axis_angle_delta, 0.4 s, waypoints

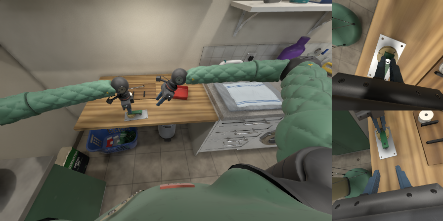R 635 -85 124, 6 59 -81, 99 -10 0, 40. L 655 106 58, 0 0 -100, 100 6 0, 12. Base. Camera 139 -19 628, 62 -15 -77, -23 -97 0

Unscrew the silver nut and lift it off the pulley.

right position: 0.0 0.0 0.0
left position: 0.0 0.0 -0.1; rotation: 0.10 0.16 0.98 0.4; gripper: 2.7
base: 0.0 0.0 0.0
